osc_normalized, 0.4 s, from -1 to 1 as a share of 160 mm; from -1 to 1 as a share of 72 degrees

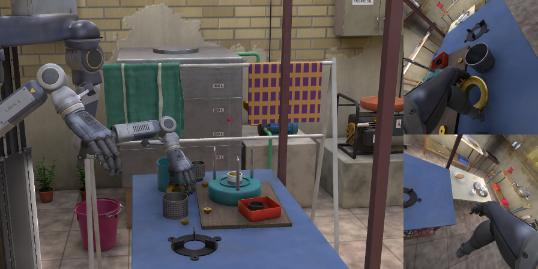R 463 -204 331, 0 0 -100, 100 0 0, 96, tips 15 -12 123, 21 106 124, 4 106 125, -13 107 122, -28 104 102. L 326 392 48, 0 0 -100, -87 50 0, 94, tips 15 9 124, 21 -100 126, 4 -99 125, -13 -95 121, -28 -94 107. Base. Camera 1268 -1162 735, -46 85 -26, 88 48 -1

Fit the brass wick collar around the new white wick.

[0.000, 0.000, 0.000, 0.000, 0.000, 0.000, -1.00, 0.000, 0.000, 0.000, 0.000, 0.000, 0.000, 0.000, 0.000, 0.000, 0.000, 0.000, 0.000, 0.000, 0.000, 0.000, 0.000, 0.000, 0.039, 0.000, 0.000, 0.000, -0.65, 0.000, 0.000, 0.000, 0.000, 0.000, 0.000, 0.000, 0.000, 0.000, 0.000, 0.000, 0.000, 0.000, 0.000, 0.000, 0.000, 0.000, 0.000]
